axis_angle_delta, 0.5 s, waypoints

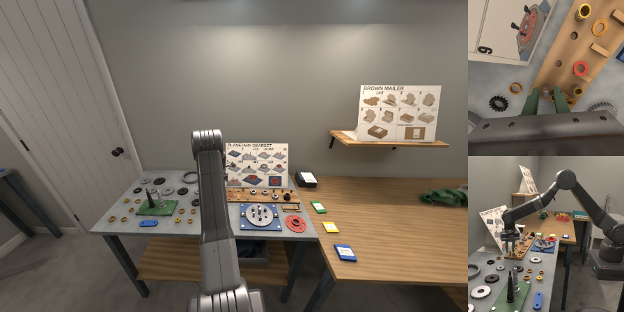R 699 4 898, 0 0 -100, -90 -43 0, 27. Base. Camera -77 -8 1553, 87 -8 -49, -9 -100 0

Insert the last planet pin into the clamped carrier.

position: 0.0 0.0 0.9; rotation: 0.13 0.10 -0.99 0.9; gripper: 0.0
base: 0.0 0.0 0.0
